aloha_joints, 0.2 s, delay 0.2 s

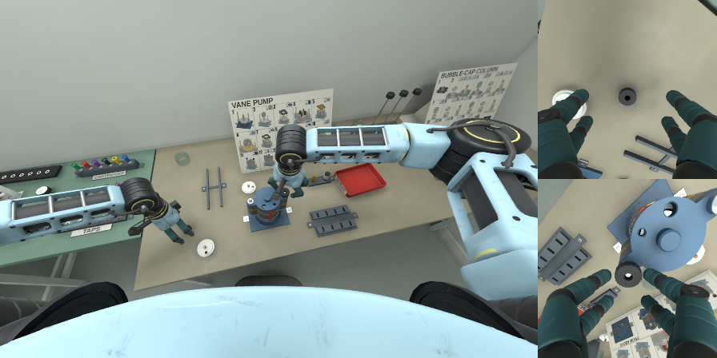R joints 84 29 -98 111 -107 84 -159, 414 -60 950, 13 -6 -99, 44 90 0, 36, tips 18 -26 131, 19 26 131, -19 25 131, -19 -25 131. L joints 84 79 -122 126 -115 61 95, 321 308 849, 0 0 -100, 75 66 0, 89, tips 18 53 131, 19 -52 131, -19 -52 131, -19 52 132. Torso joints 762. Base. Head 0 57. Camera 123 1 1449, 54 0 -84, 0 -100 0
[1.465, 1.386, -2.122, 2.197, -2.014, 1.061, 1.655, 0.80, 0.018, 0.053, 0.131, 0.019, -0.052, 0.131, -0.019, -0.052, 0.131, -0.019, 0.052, 0.132, 1.458, 0.500, -1.711, 1.938, -1.869, 1.471, -2.781, 0.32, 0.018, -0.026, 0.131, 0.019, 0.026, 0.131, -0.019, 0.025, 0.131, -0.019, -0.025, 0.131, 0.762, 0.000, 0.000, 0.000, -0.001, 0.995]

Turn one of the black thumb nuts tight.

[1.465, 1.386, -2.122, 2.197, -2.014, 1.062, 1.655, 0.80, 0.018, 0.053, 0.131, 0.019, -0.053, 0.131, -0.019, -0.052, 0.131, -0.019, 0.052, 0.131, 1.449, 0.493, -1.699, 1.931, -1.862, 1.503, -2.617, 0.21, 0.018, -0.019, 0.130, 0.019, 0.015, 0.129, -0.019, 0.015, 0.129, -0.019, -0.016, 0.129, 0.762, 0.000, 0.000, 0.000, -0.003, 0.996]
